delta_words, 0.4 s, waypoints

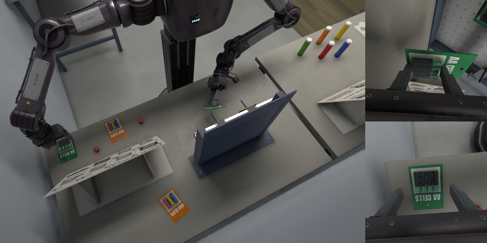R -548 968 373, -4 100 8, 90 0 43, 88. L 131 934 548, -30 43 -85, 27 -82 -51, 54. Base. Camera 1828, 0 90 44, 100 0 0

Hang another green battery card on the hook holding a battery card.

R right 0 L right 57 up 26 near 5 tipnear 21 ccw 7 tipright 12 close 2 B500500500
